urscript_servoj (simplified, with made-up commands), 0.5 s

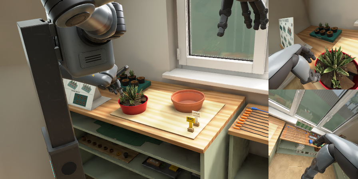R joints 87 146 -72 136 113 -60 12, 383 -448 1361, 0 0 -100, 100 0 0, 96, tips 17 -13 122, 29 106 123, 6 107 125, -18 107 121. L joints -33 38 -42 127 -33 -94 145, 279 287 935, 32 0 -95, 2 -100 1, 45, tips 17 -16 123, 26 -77 124, 6 -78 124, -13 -40 67. Torso joints 844. Base. Camera -189 -998 1520, 37 84 -39, 89 -44 -10
right: servoj([1.5129, 2.5539, -1.2544, 2.3777, 1.9648, -1.0429, 0.2116])
right: rq_move(0)
right: set_thumb([0.017, -0.013, 0.122])
right: set_index([0.029, 0.106, 0.123])
right: set_middle([0.006, 0.107, 0.125])
right: set_ring([-0.018, 0.107, 0.121])
left: servoj([-0.5788, 0.6707, -0.7264, 2.2205, -0.5735, -1.6347, 2.5240])
left: rq_move(136)
left: set_thumb([0.017, -0.016, 0.123])
left: set_index([0.026, -0.077, 0.124])
left: set_middle([0.006, -0.078, 0.124])
left: set_ring([-0.013, -0.040, 0.067])
set_torso([0.844])
set_base([0.000, 0.000, 0.0000])

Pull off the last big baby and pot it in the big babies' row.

right: servoj([1.5135, 2.5552, -1.2552, 2.3772, 1.9658, -1.0430, 0.2097])
right: set_index([0.029, 0.106, 0.124])
left: servoj([-0.5064, 0.6122, -0.7405, 2.0576, -0.5603, -1.5959, 2.5926])
left: rq_move(163)
left: set_thumb([0.017, -0.021, 0.123])
left: set_index([0.026, -0.075, 0.124])
left: set_middle([0.006, -0.070, 0.124])
set_base([0.000, 0.000, -0.0001])
